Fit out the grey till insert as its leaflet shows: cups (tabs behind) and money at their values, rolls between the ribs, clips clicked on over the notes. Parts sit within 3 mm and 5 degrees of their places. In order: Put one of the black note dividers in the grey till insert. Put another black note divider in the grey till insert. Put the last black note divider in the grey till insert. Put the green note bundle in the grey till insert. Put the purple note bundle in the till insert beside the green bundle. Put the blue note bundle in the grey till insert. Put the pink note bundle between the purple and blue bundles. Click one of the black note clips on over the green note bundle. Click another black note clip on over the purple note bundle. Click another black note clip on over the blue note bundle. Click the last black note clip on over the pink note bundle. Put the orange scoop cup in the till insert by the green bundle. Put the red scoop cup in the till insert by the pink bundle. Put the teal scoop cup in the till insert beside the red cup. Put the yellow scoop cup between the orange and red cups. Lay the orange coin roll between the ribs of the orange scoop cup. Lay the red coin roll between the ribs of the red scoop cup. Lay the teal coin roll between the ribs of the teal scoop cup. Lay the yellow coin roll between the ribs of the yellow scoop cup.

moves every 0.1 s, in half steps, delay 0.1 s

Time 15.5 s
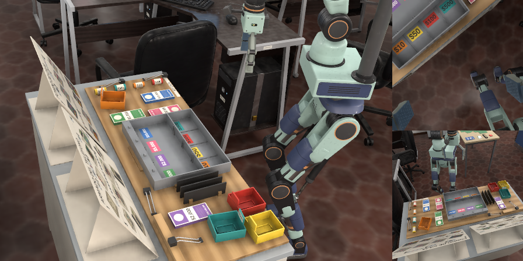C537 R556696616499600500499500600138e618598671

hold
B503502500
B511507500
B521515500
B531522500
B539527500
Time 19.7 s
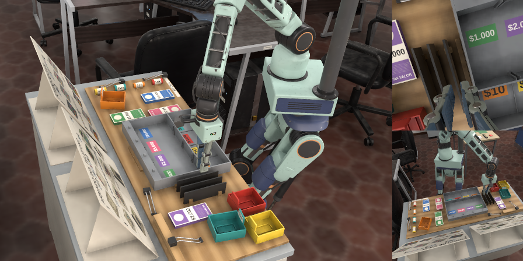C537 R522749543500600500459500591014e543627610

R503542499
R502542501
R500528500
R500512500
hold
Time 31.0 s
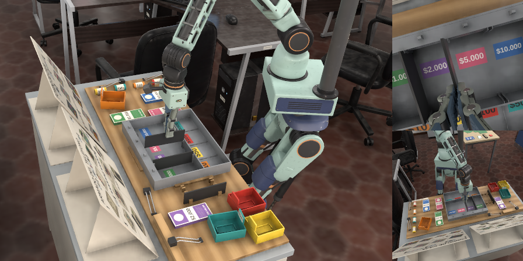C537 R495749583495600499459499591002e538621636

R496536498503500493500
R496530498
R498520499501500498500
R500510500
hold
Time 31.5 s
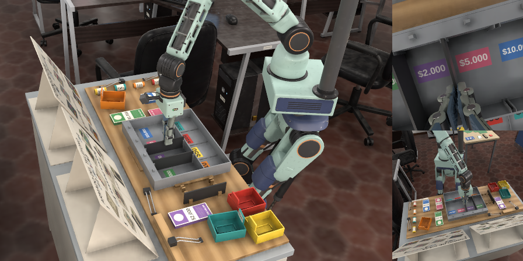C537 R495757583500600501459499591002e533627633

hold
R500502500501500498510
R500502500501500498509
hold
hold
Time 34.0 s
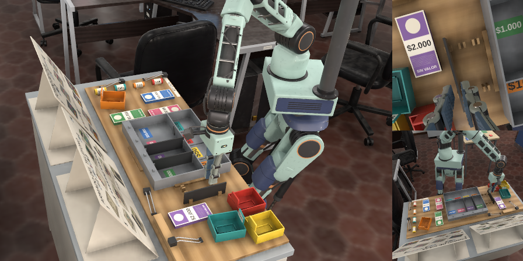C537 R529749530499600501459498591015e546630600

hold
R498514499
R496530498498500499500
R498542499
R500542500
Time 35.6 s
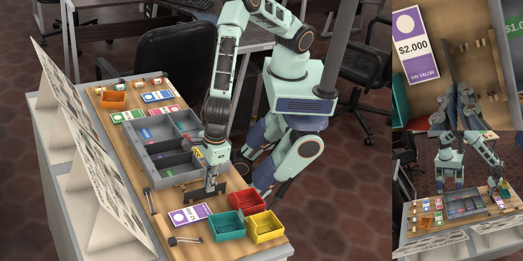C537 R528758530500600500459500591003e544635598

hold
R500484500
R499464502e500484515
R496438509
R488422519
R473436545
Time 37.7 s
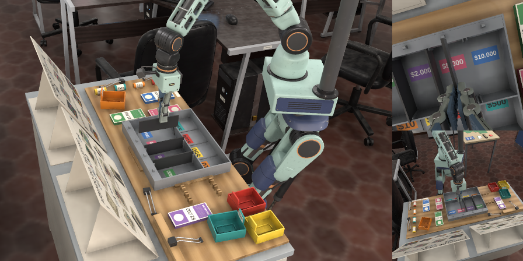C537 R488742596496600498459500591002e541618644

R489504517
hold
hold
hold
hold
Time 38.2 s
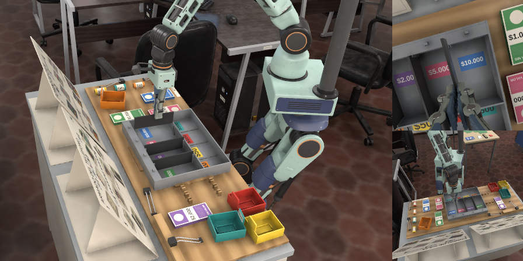C537 R485743601495600498459500591002e540618647

R507512503502500501500
R512524507
R509526506
R504518502
R502512501
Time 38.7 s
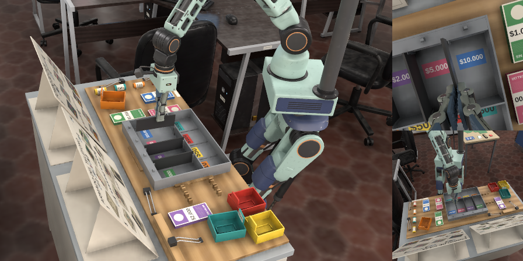C537 R487747602495600499459499591002e540619646

R504510502
R502514501
R500520500501500498500e484516502
R498528499502500494500
R496534498503500493500
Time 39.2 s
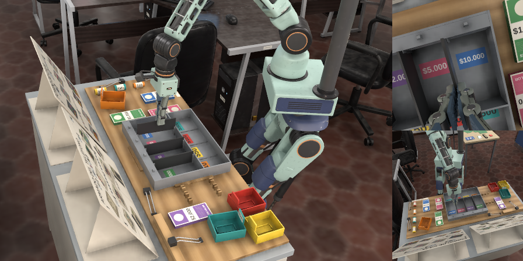C537 R487751602495600499459499591002e537621646

R496532498502500494500
R498522499
R500510500500500500500
hold
hold
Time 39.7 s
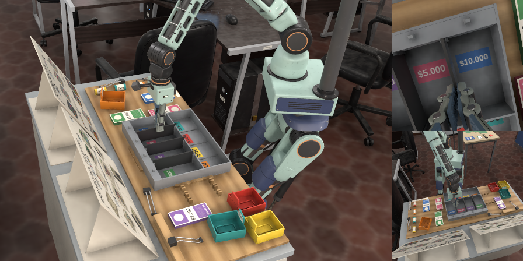C537 R487757602499600501459499591002e532626645

R500500500
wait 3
R500500500500500500510
R500500500500500500509
hold
hold
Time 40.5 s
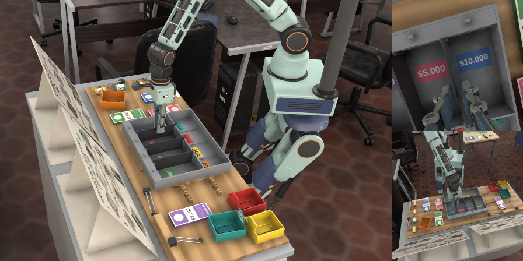C537 R487757602500600500459499591016e532626645

R500496500
R500482500
R497466507500500500540
R489452526500500500540
R477452547500500500540
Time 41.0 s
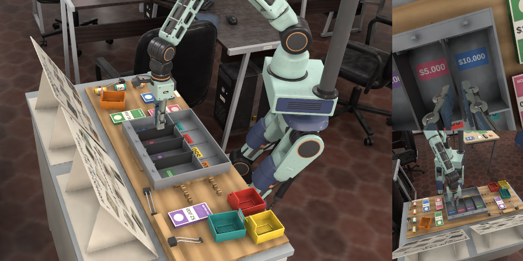C537 R486752603499600501459499591020e534624645

R463470569500500500540
R454490587500500500532
R454500591
R455506590
R460524583
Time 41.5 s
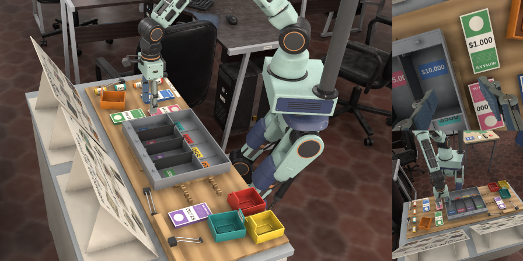C537 R476747624499600500459500591070e536623657

R466540568
R480540537e480530522
R491530516
R498516504
R500504500
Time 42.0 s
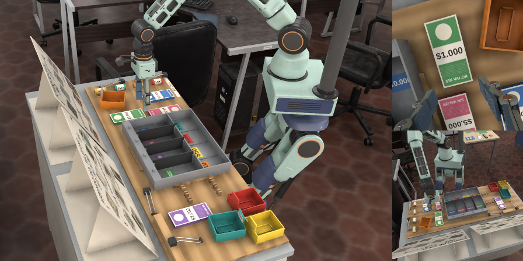C537 R469755636500600500459500591070e532630665

hold
hold
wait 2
R499500497
hold
hold
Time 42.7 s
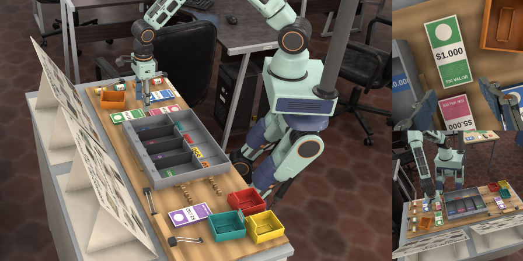C537 R469755636499600501459499591070e532630664

hold
R502518501
R501536503
R499544502
R500542500
R500530500
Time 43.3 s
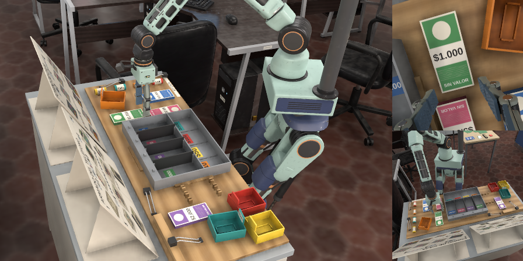C537 R469762636499600501459499591070e529633664

R500514500
R500502500500500500500
hold
hold
R500500500500500500478
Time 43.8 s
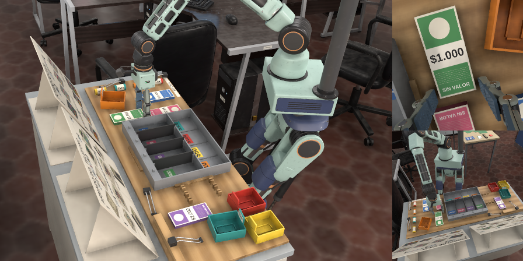C537 R470766636500600501459499591070e527636663

hold
hold
hold
hold
hold
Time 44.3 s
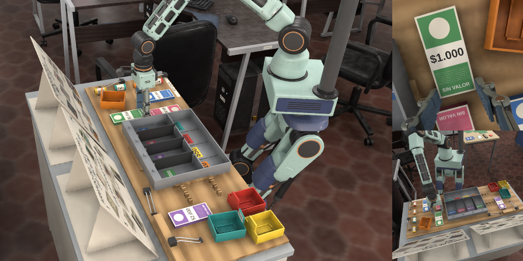C537 R470766636500600501459499591057e527636663

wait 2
R500482500
R500458500
R500428500
R501408498
R507400488502500496500
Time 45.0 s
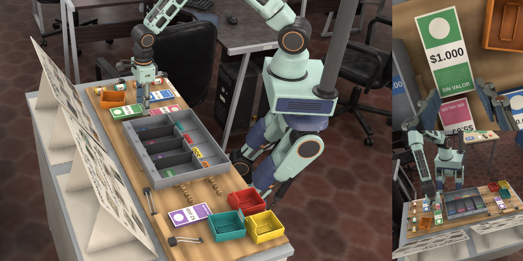C537 R469757636499600501459499591057e531631664

R515404474502500494500
R529434445504500491500e518474477
R545470421505500487500
R551492406506500485500
R552496404506500485500
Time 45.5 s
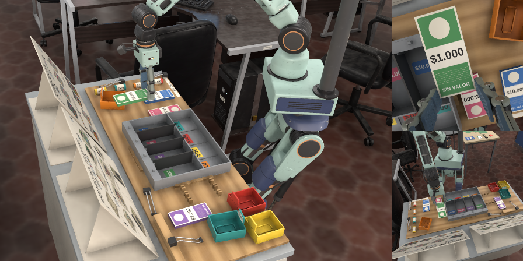C537 R476737625505600503459499591057e538622658

R552498409505500487500
R555500408505500487500
R554500405506500485500
R552500404506500485500
R552500409506500485500e482528449
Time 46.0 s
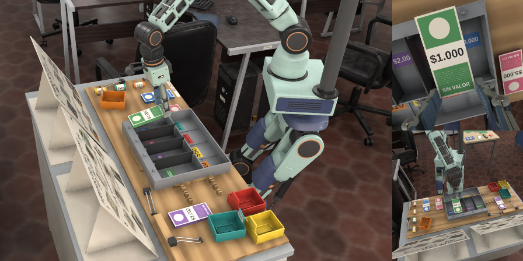C537 R490736599519598510459499591057e534624642

R555498408503500486500
R553498407503500486500
R553500407506500485500
R550502408506500485500
R549502412505500487500
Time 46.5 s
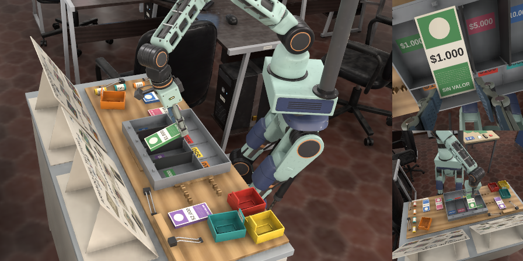C537 R505736573532594515459499591057e530633626

R538508433504500491500
R525512460
R511510483499502497500
R502502494
hold
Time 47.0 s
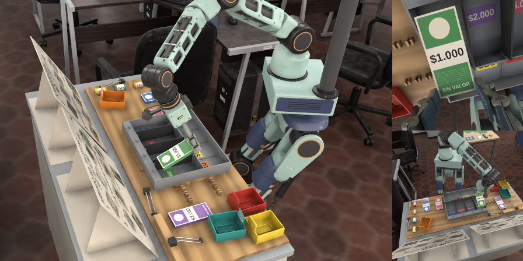C537 R513738558539590518459499591057e529641614

hold
R497512501
R494524500
R496538498501500498500
R499548497
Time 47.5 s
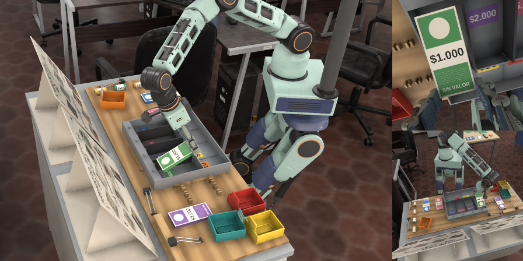C537 R513741558539590518459499591057e529643613

R500548500e488528497
R500536500e488522502
R500522500e494512500
R500512500
R500506500
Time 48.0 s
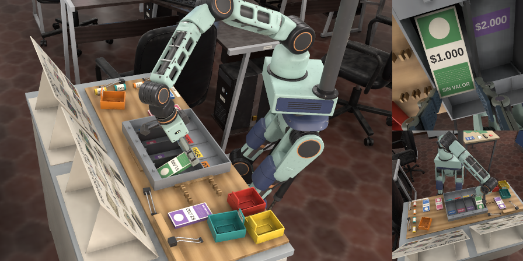C537 R512751558540590518459499591057e526649612

hold
R500500500
hold
R500500500500500500511
hold
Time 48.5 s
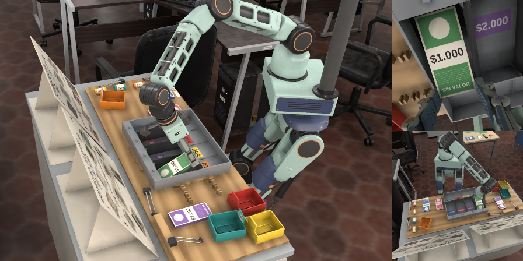C537 R512752558539590518459499591057e526650612

hold
hold
R501498498
R499484493499500502500
R496472479498500506500
R490480446495500513503
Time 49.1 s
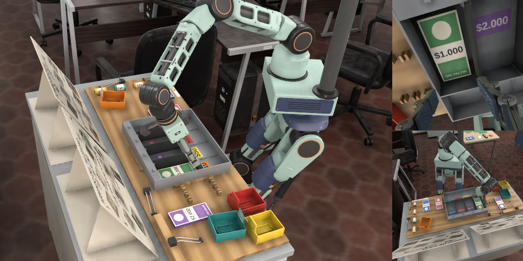C537 R512751557539590518459499591068e526649611

R483498413492500520503
R481510399488500523500
R479516397488500523500
R478520396490502524500
R478522396489502526500
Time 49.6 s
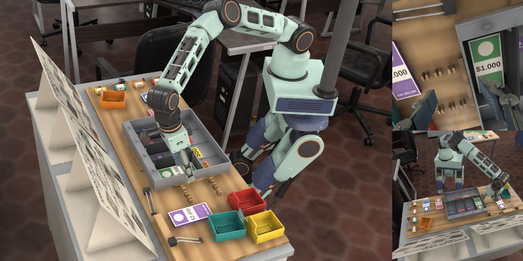C537 R508750535523597511459500591071e532652599

R479522398488500525500
R479518403488500525500
R484516422490500520500
R489510448492500514500
R491506475
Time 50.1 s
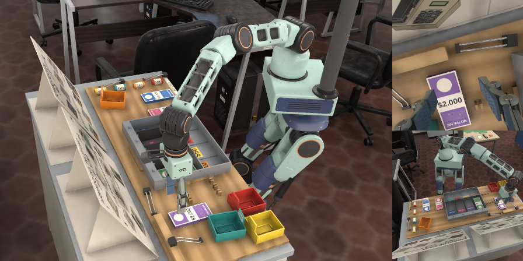C537 R503755509503600502460499592071e541664583

R495502491498500504500
hold
hold
R502504496498500506500
R503510493495500511500
